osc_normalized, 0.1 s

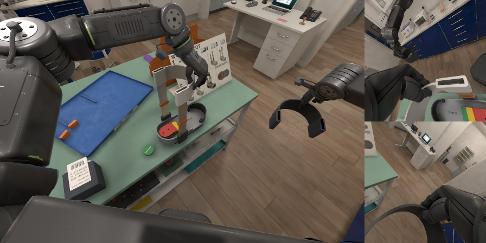R 571 -398 252, 0 0 -100, 82 -57 0, 0, tips 13 33 104, 20 42 106, 6 44 105, -8 36 47, -19 35 42. L 526 23 335, 4 8 -100, 18 98 9, 0, tips 12 -32 104, 20 -42 105, 6 -43 105, -8 -36 47, -19 -35 42. Base. Head 8 54. Camera 128 9 672, 58 8 -81, 14 -99 0

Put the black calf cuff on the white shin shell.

[0.000, 0.000, 0.000, 0.000, 0.000, 0.000, 0.99, 0.000, 0.000, 0.000, 0.000, 0.000, 0.000, 0.000, 0.000, 0.000, 0.000, 0.000, 0.000, 0.000, 0.000, 0.000, 0.002, 0.000, -0.083, 0.000, 0.000, 0.000, 1.00, 0.000, 0.000, 0.000, 0.000, 0.000, 0.000, 0.000, 0.000, 0.000, 0.000, 0.000, 0.000, 0.000, 0.000, 0.000, 0.000, 0.000, 0.000, 0.000, 0.000]
